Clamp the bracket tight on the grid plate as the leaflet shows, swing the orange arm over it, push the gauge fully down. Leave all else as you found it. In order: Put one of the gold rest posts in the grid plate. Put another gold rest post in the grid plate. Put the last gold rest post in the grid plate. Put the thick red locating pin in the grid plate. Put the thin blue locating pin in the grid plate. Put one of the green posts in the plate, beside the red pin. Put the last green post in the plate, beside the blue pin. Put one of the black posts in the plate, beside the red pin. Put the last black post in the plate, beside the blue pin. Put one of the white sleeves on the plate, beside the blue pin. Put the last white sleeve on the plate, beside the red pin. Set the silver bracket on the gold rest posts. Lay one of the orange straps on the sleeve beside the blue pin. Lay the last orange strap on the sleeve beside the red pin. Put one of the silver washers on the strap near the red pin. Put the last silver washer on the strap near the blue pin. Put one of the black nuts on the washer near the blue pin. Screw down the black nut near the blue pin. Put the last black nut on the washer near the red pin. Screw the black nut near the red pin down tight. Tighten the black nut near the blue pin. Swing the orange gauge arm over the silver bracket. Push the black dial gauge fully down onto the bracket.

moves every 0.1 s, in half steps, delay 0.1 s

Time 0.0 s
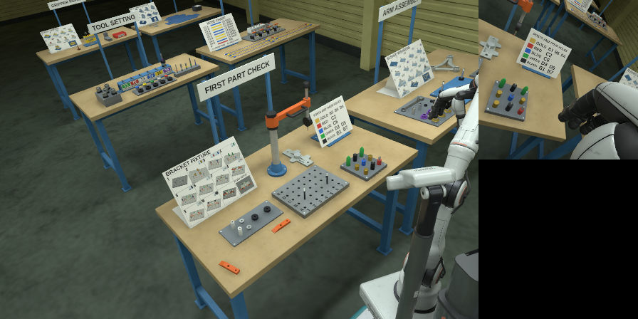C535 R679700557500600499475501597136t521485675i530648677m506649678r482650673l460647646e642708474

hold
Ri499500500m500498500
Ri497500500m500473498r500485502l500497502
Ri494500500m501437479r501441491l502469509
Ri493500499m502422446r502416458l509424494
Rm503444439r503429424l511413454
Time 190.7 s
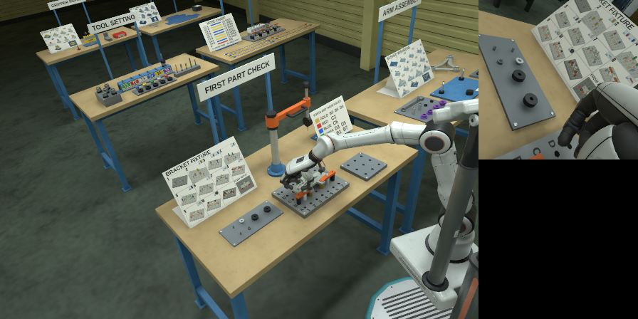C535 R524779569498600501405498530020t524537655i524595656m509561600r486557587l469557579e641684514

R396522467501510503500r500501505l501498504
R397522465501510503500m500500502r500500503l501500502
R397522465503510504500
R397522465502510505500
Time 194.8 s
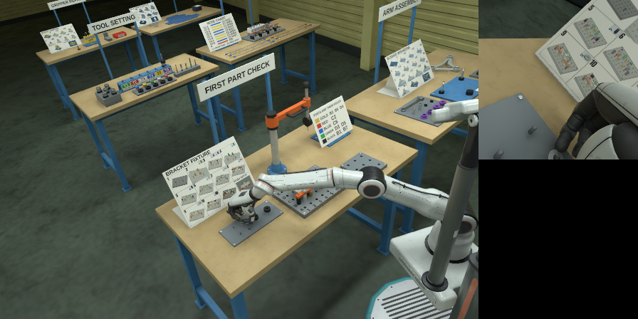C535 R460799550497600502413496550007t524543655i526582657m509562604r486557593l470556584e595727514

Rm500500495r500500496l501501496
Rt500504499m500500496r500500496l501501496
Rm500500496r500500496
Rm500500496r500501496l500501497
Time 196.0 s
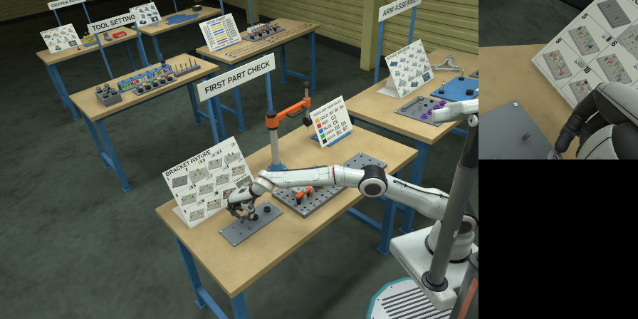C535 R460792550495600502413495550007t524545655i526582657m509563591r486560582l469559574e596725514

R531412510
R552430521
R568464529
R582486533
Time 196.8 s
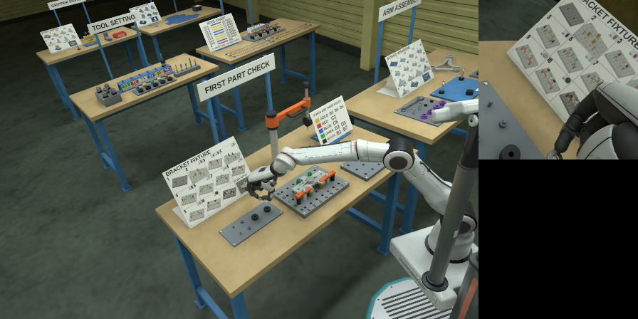C535 R491776563495600502413495550007t524545655i526582657m509564590r485561580l469559573e622695515

R602494543
R602496543
R603494544
R603494544
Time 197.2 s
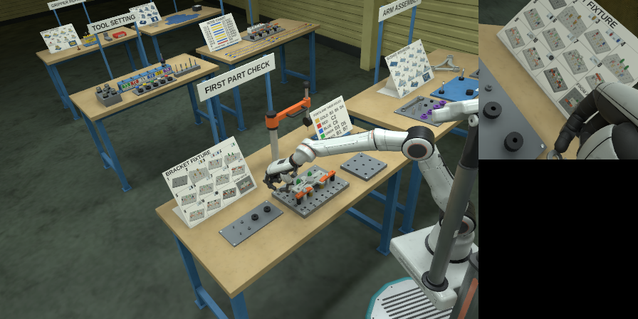C535 R510775571495600502413495550007t524545655i526582657m509564590r485561580l469559573e633688514

R602494545
R602496545
R602494545
R602494543
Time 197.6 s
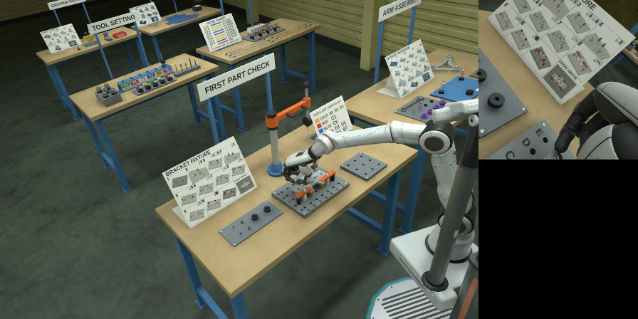C535 R535774582495600502413495550007t524545655i526582657m509564590r485561580l469559573e650680512

R603494544
R603494544
R602494545
R595494542
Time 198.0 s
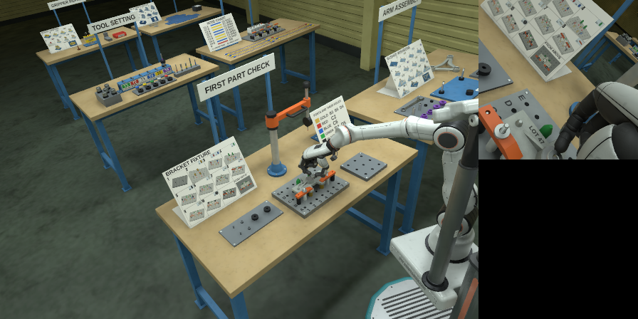C535 R554773590495600502414495550007t524545655i526582657m509564590r485561580l469559573e658678509

R577496533
R555500524
R534504517
R520506510
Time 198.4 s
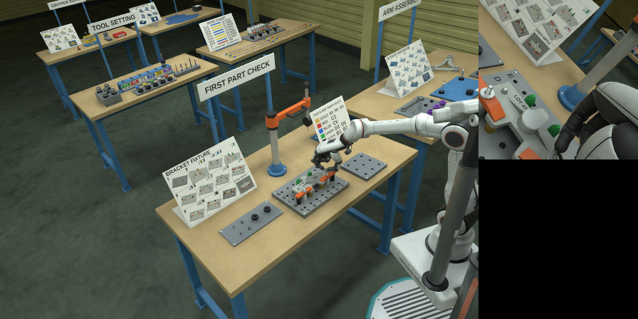C535 R569773597495600502414495550007t524545655i526582657m509564590r485561580l469559573e664677507

R510506503
R503504499501500498500
hold
hold
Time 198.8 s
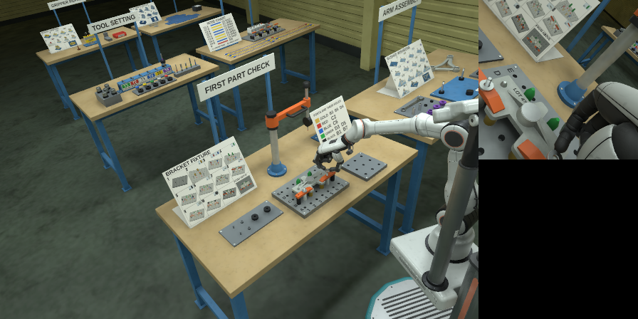C535 R570775598496600502413496550007t524545655i526582657m509564590r485561580l469559573e664677507

hold
hold
R502502501
R504506502
R504508502
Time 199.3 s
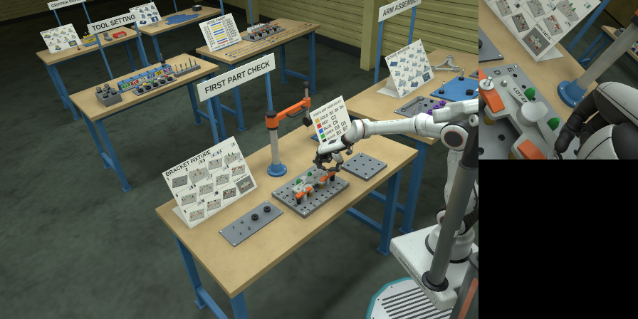C535 R570775598497600502413496550007t524545655i526582657m509564590r485561580l469559573e664677508

R503508499
R501508498
R501508498
R503510499
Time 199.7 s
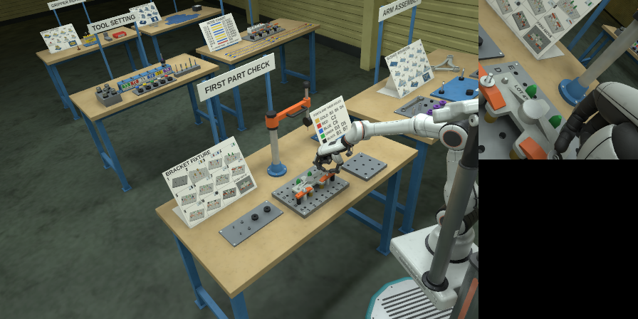C535 R570777598496600502413496550007t524545655i526582657m509564590r485561580l469559573e663677508

R503510499
R503510499
R503510499
R503510499
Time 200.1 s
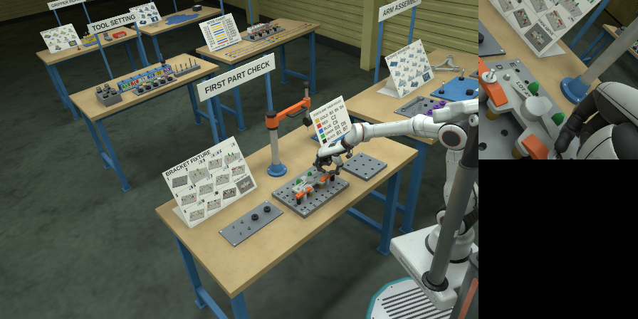C535 R570780598497600502413496550007t524545654i526582657m509564590r485561580l469559573e663678509

R503510499
R503508499
R503506499t501504499m500500499l500500499
R503502499
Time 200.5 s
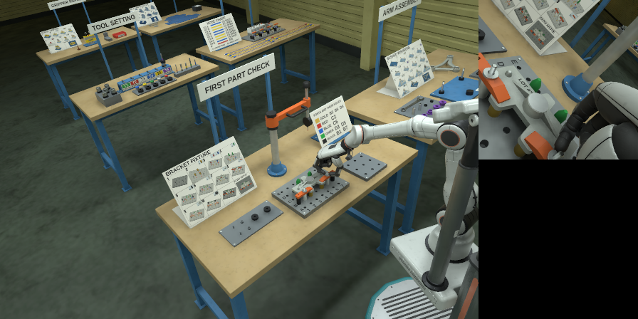C535 R570782598497600502413496550007t524545655i526582657m509564590r485561580l469559573e662678510

hold
hold
Rt500503499i500497499
R503498499t500501500i500499500
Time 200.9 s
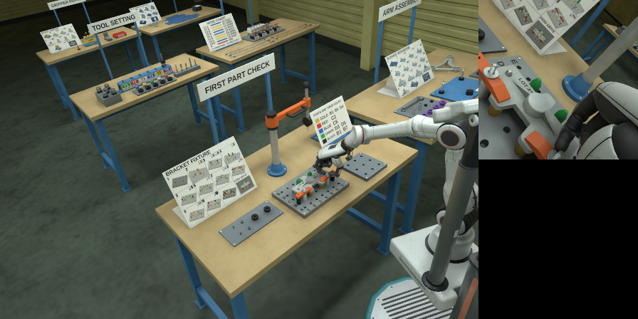C535 R570782598496600502413496550007t524544655i526582657m509564589r485561580l468559572e662678510

R502496501t500499500i500501500
R502494501t500498500i500502500
R503476499t500497500i500503500
R503456499t500495500i499508500m500499505r500498503l501498503
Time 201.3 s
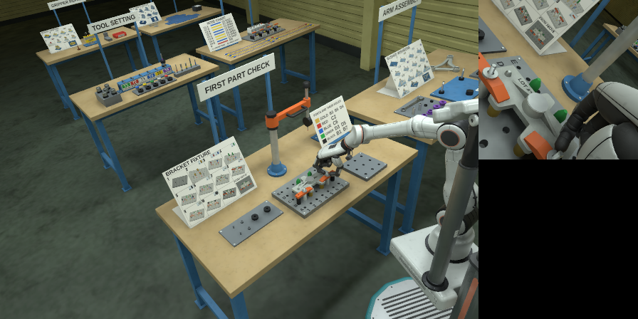C535 R570782598497600502413496550009t524543655i526583657m509564589r485561580l468559572e662678510

R503446499t499491500i498512500m500499508r501496505l501499505
R503452499t499494500m500499508r500498509l501498508
R501468498t500498500m500500509r500499506l501498507
Rm500500508l500500504
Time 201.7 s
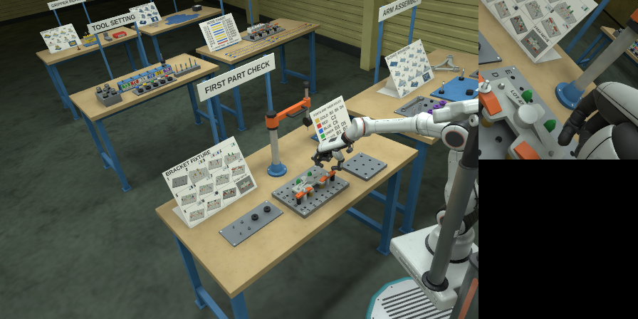C535 R570771598496600502414496550022t524536655i524595657m509562597r486557587l469557579e665677507

Rm500499507r500500503l501500502
Rr500500503l501500502
R503498499i500501500
Rt500497505i499506507l500499502
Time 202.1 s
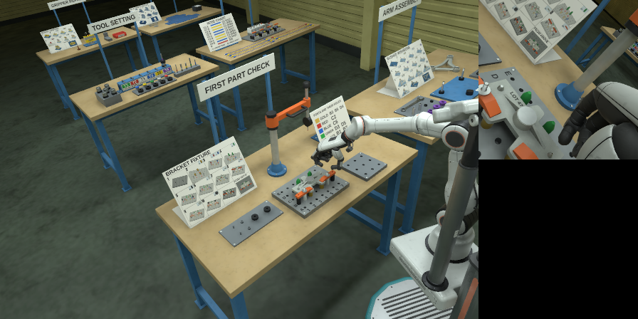C535 R570771598496600502413496550020t524537655i524596657m509561605r486557591l470556583e665677507

Rt500483517i497522518l500499502
Rt499464522i497540520r500500501
Rt501455514i499539511r500500502l501500501
Rt499467504i501528500
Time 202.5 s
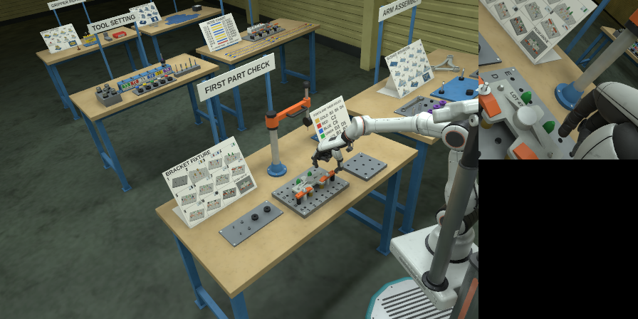C535 R570771598496600502413496550064t524511676i520630678m509561605r486557592l469555585e665677507

Rt498484499
Rt497494499
Rt498497499
hold
Rt500499500
hold
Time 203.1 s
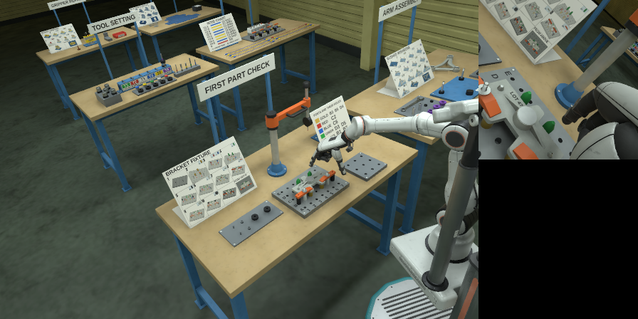C535 R570771598496600502413496550099t521484675i521648676m509561605r486557593l470555585e665677507

hold
hold
R495478496t500510501i500488502
R482462491t500516501i500482502
R453466477t500515501i500484501
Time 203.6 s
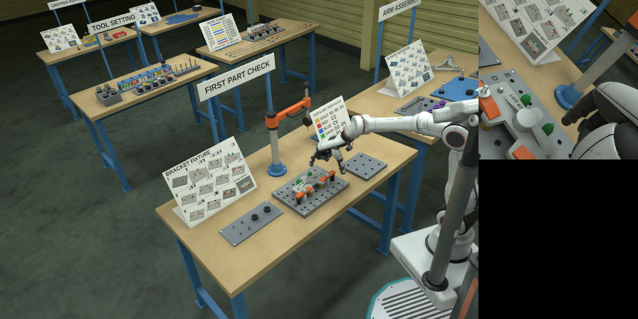C535 R569768598496600502413496550090t521490676i521641678m509561605r486557593l470555585e665677506

R424488463t500512500i500488500
R409500458t500513500i500488500
R407504457t500514500i500487500
R410504456t500513500i500488500
